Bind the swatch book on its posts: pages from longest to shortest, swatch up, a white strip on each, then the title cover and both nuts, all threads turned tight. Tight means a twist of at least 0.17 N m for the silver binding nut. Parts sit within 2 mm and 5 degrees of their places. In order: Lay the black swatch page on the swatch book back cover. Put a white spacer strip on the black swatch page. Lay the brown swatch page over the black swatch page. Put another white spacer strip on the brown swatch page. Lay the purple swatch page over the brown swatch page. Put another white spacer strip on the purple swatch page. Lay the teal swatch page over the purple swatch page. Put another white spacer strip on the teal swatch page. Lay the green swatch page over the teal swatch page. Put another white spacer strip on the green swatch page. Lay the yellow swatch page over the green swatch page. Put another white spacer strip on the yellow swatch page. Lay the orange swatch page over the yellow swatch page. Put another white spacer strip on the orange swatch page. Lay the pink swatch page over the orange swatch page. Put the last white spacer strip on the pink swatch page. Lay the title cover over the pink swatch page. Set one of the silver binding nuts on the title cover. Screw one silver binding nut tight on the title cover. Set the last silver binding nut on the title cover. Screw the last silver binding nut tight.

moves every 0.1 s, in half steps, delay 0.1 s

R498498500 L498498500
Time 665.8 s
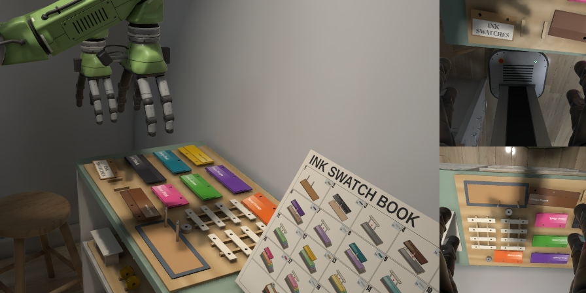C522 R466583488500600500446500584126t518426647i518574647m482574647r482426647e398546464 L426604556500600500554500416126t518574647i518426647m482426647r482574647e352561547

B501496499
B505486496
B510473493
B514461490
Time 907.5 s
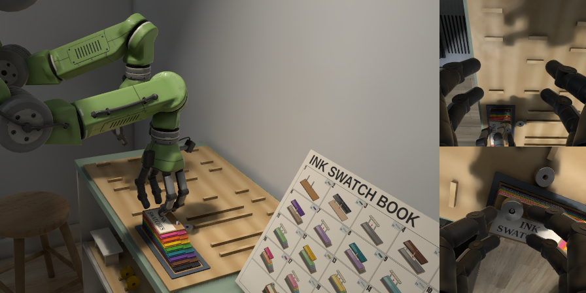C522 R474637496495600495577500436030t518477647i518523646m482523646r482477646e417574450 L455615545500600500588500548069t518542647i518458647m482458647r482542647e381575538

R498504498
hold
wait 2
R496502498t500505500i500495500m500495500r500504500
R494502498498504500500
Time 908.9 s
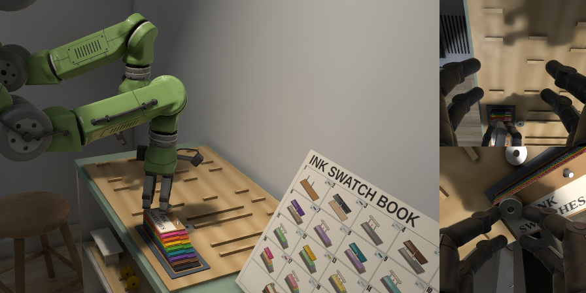C522 R471638500492600502475500403017t517482647i518515646m482509644r482490643e417579450 L454615545500600500588500548069t518542647i518458647m482458647r482542647e381575538

R512498510500624498500t501517493i500482493m500491496r500508497
R516500507500624498500t501516494
R518500503500624500500
R518500499500616500500
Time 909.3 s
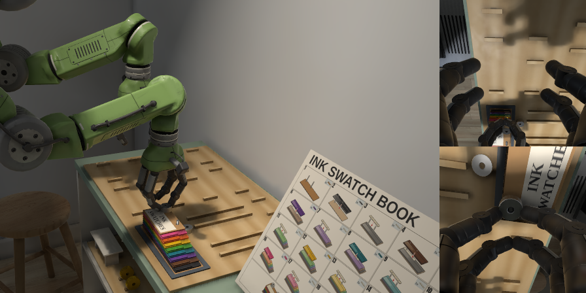C522 R474638504497600508410500457016t518483646i518515646m482505642r482494642e417584450 L454615545500600500588500548069t518542647i518458647m482458647r482542647e381575538

R510502494500574500500
R502502492498528500500
R498502492498506500500
hold
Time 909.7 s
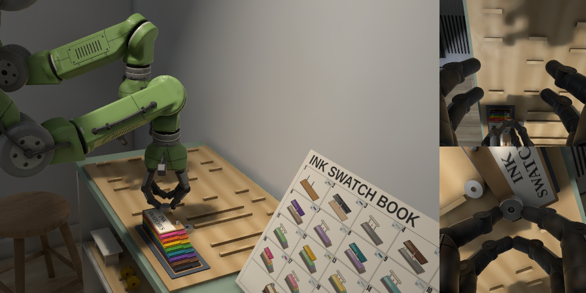C522 R476638505500600508400500500016t518483647i518516646m482505642r482494642e417585450 L454615545500600500588500548069t518542647i518458647m482458647r482542647e381575538

hold
R500500498500500500500
Ri500480491
R498500496
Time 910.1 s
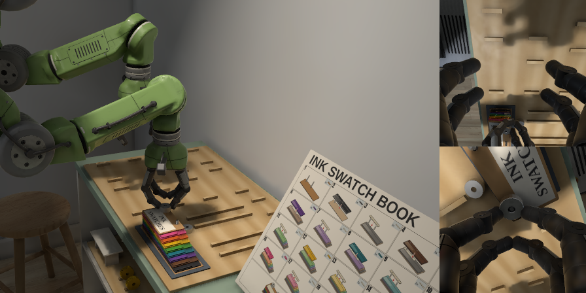C522 R476638505500600509400500501016t518484646i518516646m482505642r482494642e417585450 L454615545500600500588500548069t518542647i518458647m482458647r482542647e381575538

hold
R498498498500500500500
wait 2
R498500498
R498498498500500500500m500493496r500507497
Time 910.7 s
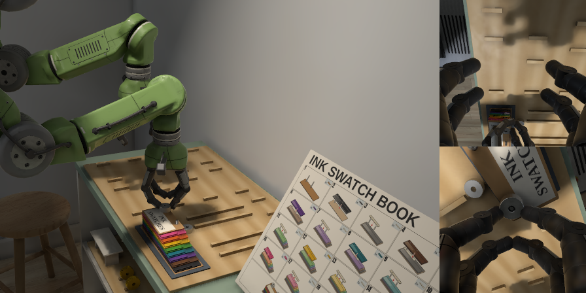C522 R476638505500600509400500501016t518484646i518516646m482505642r482494642e417585450 L455615545500600500588500548069t518542647i518458647m482458647r482542647e381575538

Rm500494496r500506497
Rm500493497
hold
Rm500494497
Rt500508497i500489496m500497498r500502498
Rt500501500i500499500m500502500r500498500
Rt500499500i500501500m500503500r500497500
Rt500499500i500501500m500504500r500497500
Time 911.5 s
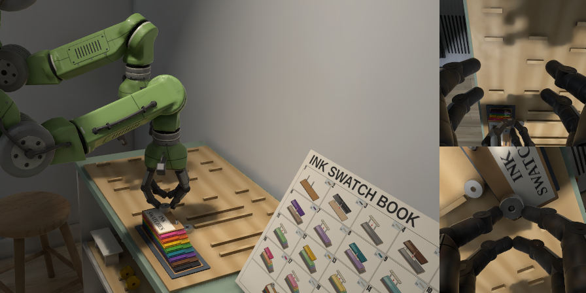C522 R476638505500600509400500501019t518482647i518517647m482507642r482492642e417585450 L454615545500600500588500548069t518542647i518458647m482458647r482542647e381575538

Rt500498499i500501499r500497500
Rt500498499i500502499m500503500
Rt500494499i500505499m500509502r500491502
R498500500i500505500m500511503r500490503
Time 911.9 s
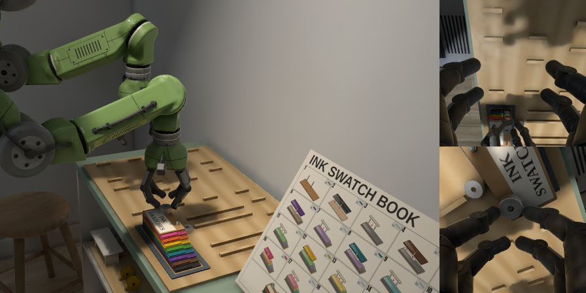C522 R476638505500600509400500501025t518479646i518520646m482512642r482488642e417585450 L455615545500600500588500548069t518542647i518458647m482458647r482542647e381575538

Ri500503501m500510504r500490504
Rt500500501m500507503r500493503
R500500498
R500500494500498500500
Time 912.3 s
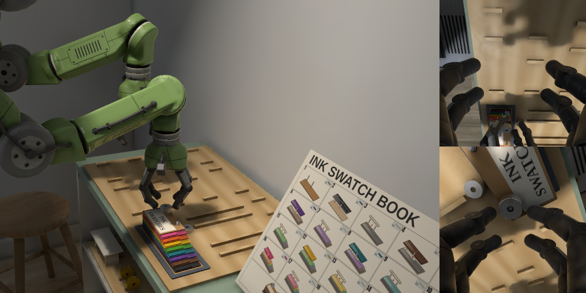C522 R476638505500600509400500501031t518476647i518523647m482522646r482478646e417585450 L455615545500600500588500548069t518542647i518458647m482458647r482542647e381575538

R498502492
R498500494
R496498498498490500500
R494498500498468500500
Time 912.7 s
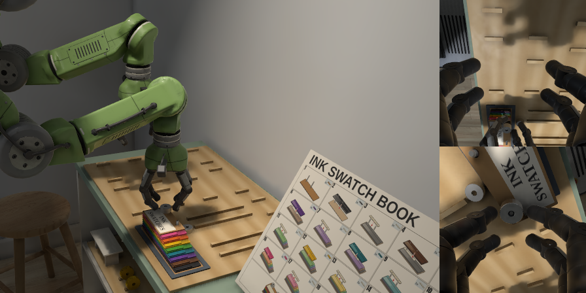C522 R476638504499600508400500498030t518477647i518523647m482523647r482477647e417585450 L454615545500600500588500548069t518542647i518458647m482458647r482542647e381575538

R490498498500444500500
R488498496502424500500
R486496493500410498500
R486498491500406498500
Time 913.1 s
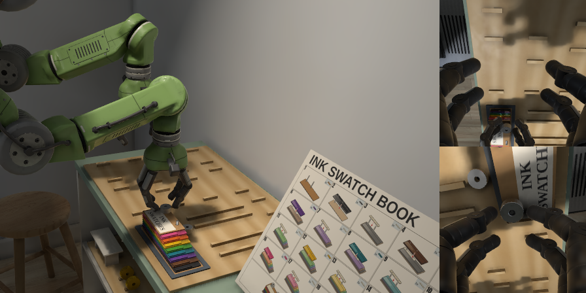C522 R474638503496600507414500450030t518477647i518523647m482523647r482477647e417583450 L455615545500600500588500548069t518542647i518458647m482458647r482542647e381575538

R488498492500406500500
R490500490500406500500
R492500488500404500500
R495500486500404500500
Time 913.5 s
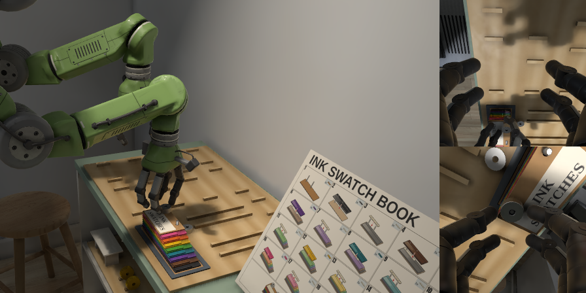C522 R472638501492600503465500406030t518477647i518523647m482523647r482477647e417580450 L455615545500600500588500548069t518542647i518458647m482458647r482542647e381575538

R497500486500406500500
R499500486500406500500
R501500486500406500500
R503500486500404500500
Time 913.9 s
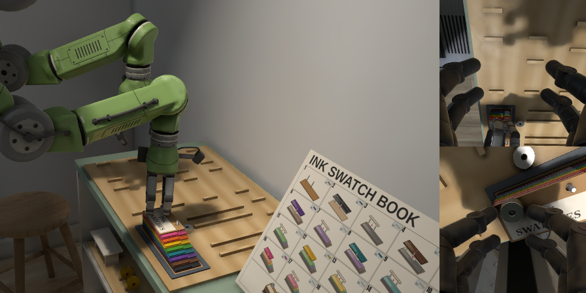C522 R472638498492600498531500405030t518477647i518523647m482523647r482477647e418577451 L455615545500600500588500548069t518542647i518458647m482458647r482542647e381575538

R502502488500412500500
R504500490500426500500
R504500494500448498500
R500500496500476500500
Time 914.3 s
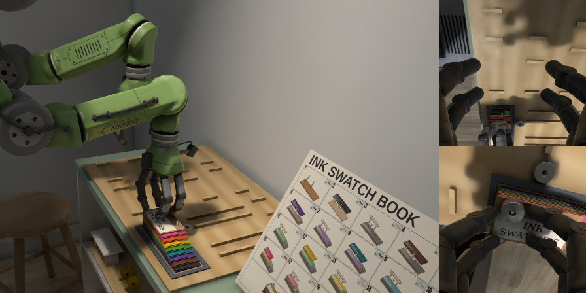C522 R473638496495600494575500434030t518477647i518523647m482523647r482477647e417575450 L455615545500600500588500548069t518542647i518458647m482458647r482542647e381575538

Ri500501500
hold
hold
Rt500506500i500495500m500495500r500505500
Rt500511500i500489500m500489500r500511500
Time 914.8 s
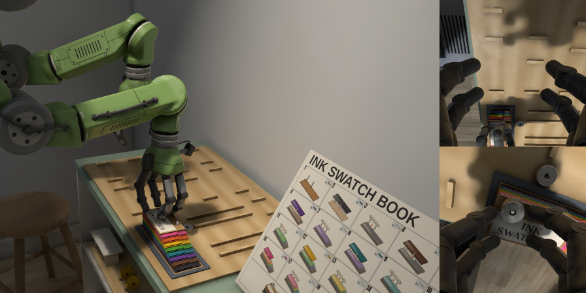C522 R473638496494600494577500436029t518478647i518523647m482522647r482478647e417575450 L455615545500600500588500548069t518542647i518458647m482458647r482542647e381575538

Rt500512500i500488500m500489500r500512500
R498500500500502498500t500509497i500488496m500488496r500512496
R498502500500512498500t501519490i500472486m500477487r500523487
R496502500500522500500t501528482i500459473m500467477r500532477
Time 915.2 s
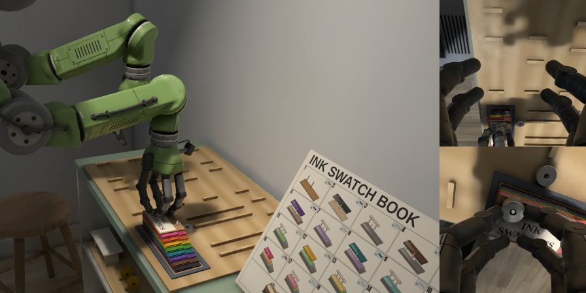C522 R473638496495600494574500433018t518484647i518518647m482506643r482494643e417575450 L454615545500600500588500548069t518542647i518458647m482458647r482542647e381575538

R496500502500528500500m500473481r500527481
R496500504500530500500t500530483i500458474m500472482r500528482
R496498504500530500500i500459475
R496498502500530500500
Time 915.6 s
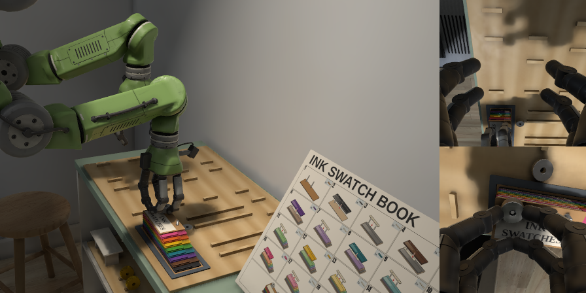C522 R473639497494600495559500419016t519484646i518517646m482505641r482495641e417576450 L455615545500600500588500548069t518542647i518458647m482458647r482542647e381575538

R496498502500530500500
R496498502500530500500
R496500502500528500500
R498498502502528500500
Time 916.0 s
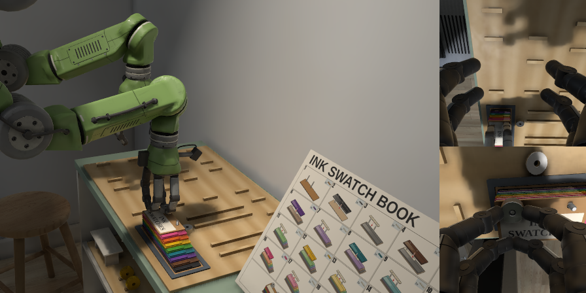C522 R472639497493600497541500409016t519484646i518517646m482505642r482495642e417577450 L454615545500600500588500548069t518542647i518458647m482458647r482542647e381575538

R498498502502530500500
R498500502500530500500
R498500502500530500500
R498498502500530500500
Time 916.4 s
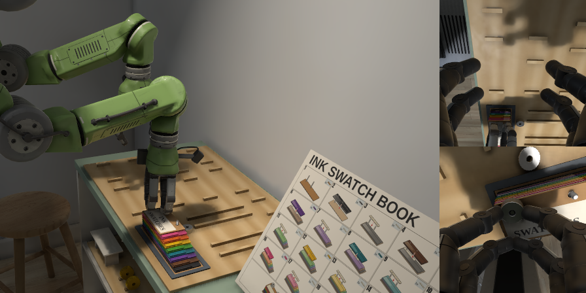C522 R472639498492600499521500402016t518484646i518516646m482505642r482495642e417578450 L454615545500600500588500548069t518542647i518458647m482458647r482542647e381575538

R498498502500530500500
R498500502500530500500
R500500502500530500500
R500498502500530500500
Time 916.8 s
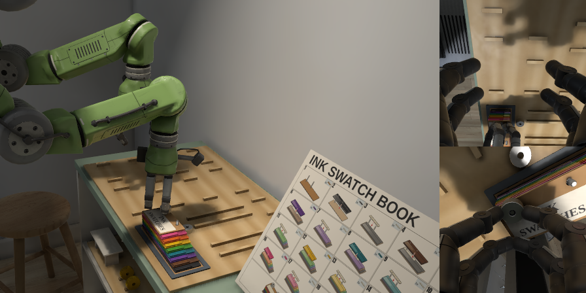C522 R472639499492600500500500400016t518484646i518516646m482505642r482495642e417579450 L454615545500600500588500548069t518542647i518458647m482458647r482542647e381575538

R500500502500530500500e500500500
R500500502500530500500
R500500502500530500500
R500498502502530500500
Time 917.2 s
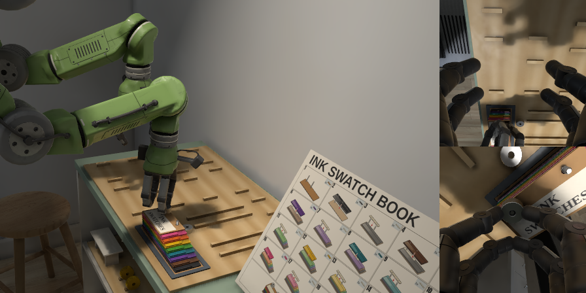C522 R472639500492600501479500402016t518484646i518516646m482505642r482495642e417579450 L454615545500600500588500548069t518542647i518458647m482458647r482542647e381574538

R500498502502530500500
R500500502500528500500
R500500502500528500500
R500500500500530500500
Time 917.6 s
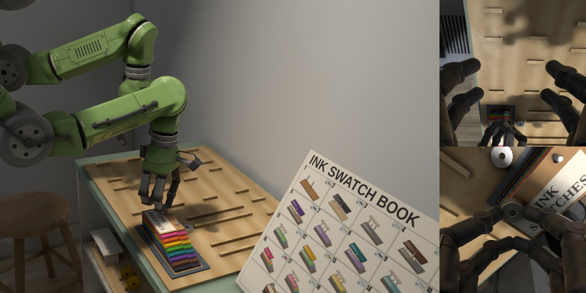C522 R472639501493600503459500409016t518484646i518516646m482505642r482495642e417580450 L454615545500600500588500548069t518542647i518458647m482458647r482542647e381574538

R500498500500530500500
R502500500500530500500
R502500500500530500500
R502500500500530498500
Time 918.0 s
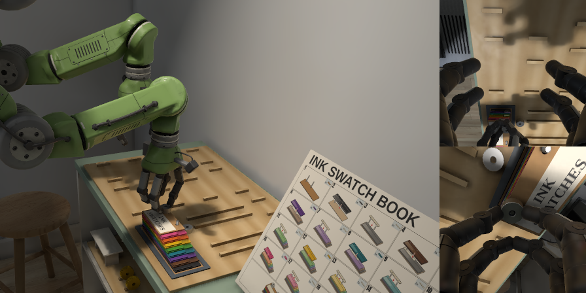C522 R473639502493600505441500419016t518484646i518516646m482505642r482495642e417581450 L454615545500600500588500548069t518542647i518458647m482458647r482542647e381574538

R502500500500530498500
R502498500502530500500
R502500500502530500500
R502500500500530500500
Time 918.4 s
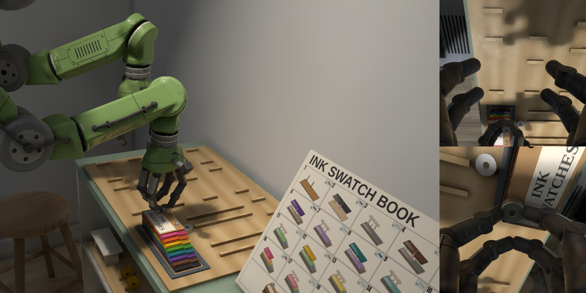C522 R473639503495600506425500433016t518484646i518516646m482505642r482495642e417583450 L454615545500600500588500548069t518542647i518458647m482458647r482542647e381574538

R502500500500530500500
R502500500500530500500t500530484i501459475
R502500498500530500500
R502498498500530500500
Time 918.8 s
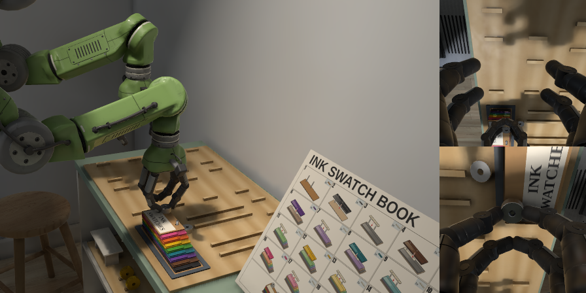C522 R474639503496600507413500451016t518484646i518516646m482505642r482495642e417584450 L454615545500600500588500548069t518542647i518458647m482458647r482542647e381574538

R502500498500530500500
R502500498500530500500
R502500498500530500500
R502500498500530498500
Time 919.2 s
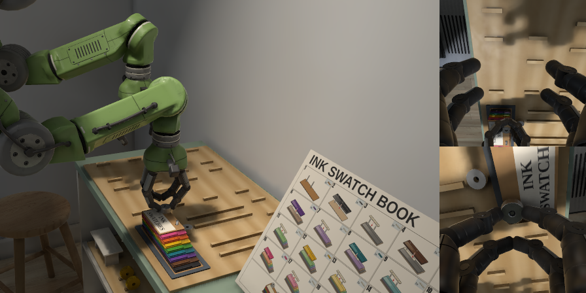C522 R475638504497600508405500470016t517484646i518516646m482505642r482495642e417584450 L454615545500600500588500548069t518542647i518458647m482458647r482542647e381574538

R502500498500530498500
R502500498500530500500
R502500498500530500500
R502500498500528500500
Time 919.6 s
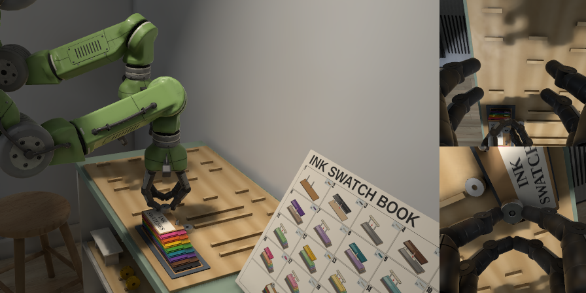C522 R476638504499600508400500491016t517484646i518516646m482505642r482495642e417585450 L454615545500600500588500548069t518542647i518458647m482458647r482542647e381574538

R500500498500518500500
hold
hold
R500500498500516500500
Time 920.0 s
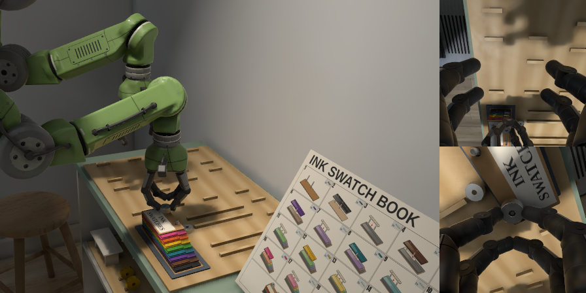C522 R476638504500600508400500499016t517484646i518516646m482505642r482495642e417586450 L455615545500600500588500548069t518542647i518458647m482458647r482542647e381574538

R504500498500530500500
R504500498500538500500
R504500498500538500500
R504500496500538500500
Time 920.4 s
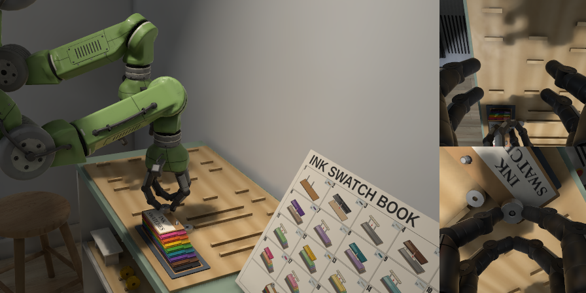C522 R477639504501600508403500522016t517484646i518516646m482505642r482495642e417586450 L454615545500600500588500548069t518542647i518458647m482458647r482542647e381574538

R504500496502540498500
R504500496500540498500
R502498496500536500500
R502500496500522500500
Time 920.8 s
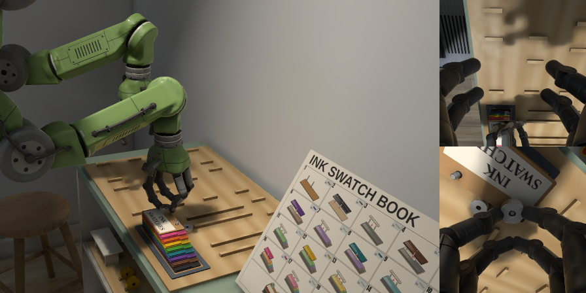C522 R479638503504600507412500548016t517484646i518516646m482505642r482495642e417587450 L454615545500600500588500548069t518542647i518458647m482458647r482542647e381574538

R500500498
R498500498500502500500
hold
hold
hold
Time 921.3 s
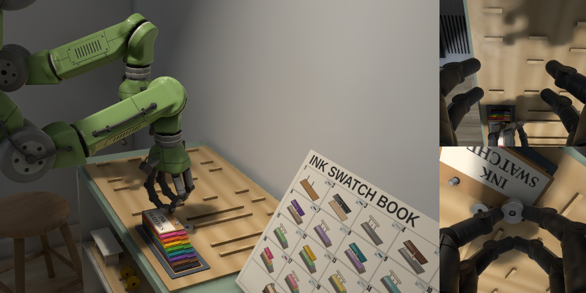C522 R479639503504600507414500551016t517484646i518517646m482505642r482495642e417587450 L454615545500600500588500548069t518542647i518458647m482458647r482542647e381574538

hold
hold
hold
hold
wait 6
